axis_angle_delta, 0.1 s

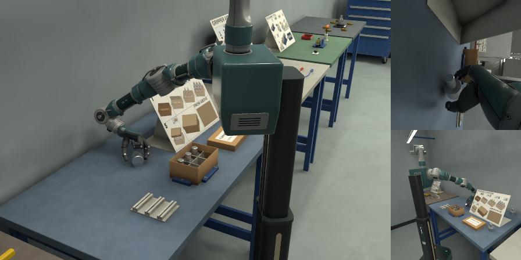R 383 -401 32, -12 69 -71, -98 -18 -1, 64, tips 15 7 125, 24 86 126, 7 86 125, -10 41 66, -22 39 60. Base. Camera 266 1119 878, -8 -90 -43, -100 8 0

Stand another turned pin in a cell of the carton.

position: -0.4 0.0 -0.3; rotation: -0.60 -0.49 0.63 0.8; gripper: 5.5; thumb: 0.0 0.5 0.0; index: 0.0 -0.1 0.0; middle: 0.0 -0.3 0.0; ring: 0.0 0.0 -0.1; little: 0.0 0.0 0.0
base: 0.0 0.0 0.0
